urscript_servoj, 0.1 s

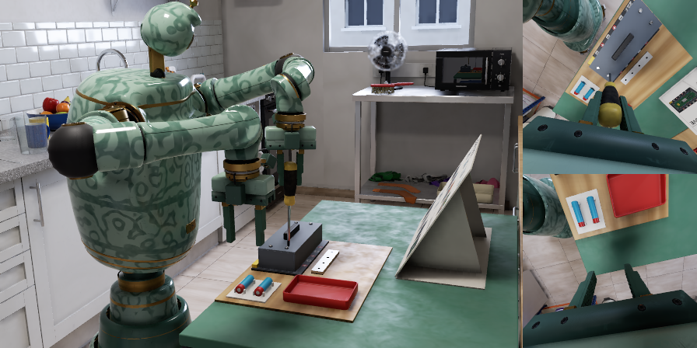R joints 116 73 -101 121 -120 110 -72, 417 -338 177, 0 1 -100, 99 -11 0, 50. L joints 118 0 -97 84 -101 100 162, 442 -79 225, -2 -4 -100, 94 33 -3, 29. Torso joints 275. Base. Camera 768 -1375 568, -28 93 -24, 96 28 -3
servoj([2.0159, 1.2720, -1.7696, 2.1051, -2.0897, 1.9152, -1.2557]) # right
rq_move(139) # right
servoj([2.0640, -0.0015, -1.6894, 1.4744, -1.7578, 1.7401, 2.8187]) # left
rq_move(188) # left
set_torso([0.275])
set_base([0.000, 0.000, 0.0000])

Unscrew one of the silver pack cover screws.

servoj([2.0698, 0.0012, -1.6931, 1.4614, -1.7252, 1.7346, 2.4939]) # left
rq_move(211) # left
set_base([0.000, 0.000, -0.0001])
